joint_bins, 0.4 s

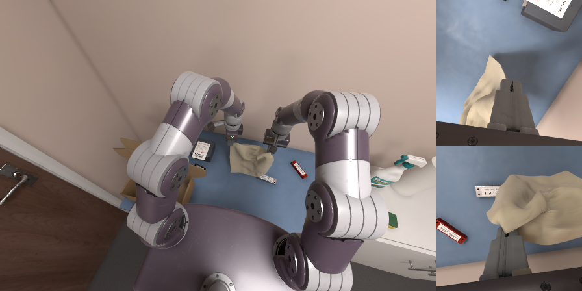R joints -11 29 20 93 0 38 11, 468 -114 1037, 0 0 -100, 1 100 0, 2. L joints -16 28 25 87 0 39 -62, 471 73 1038, 1 0 -100, 98 19 1, 2. Torso joints 814. Base. Camera 13 17 1678, 55 14 -82, 24 -97 0

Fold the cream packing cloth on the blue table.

126 102 127 147 128 136 130 7 125 104 126 145 128 137 140 7 128 128 128 128
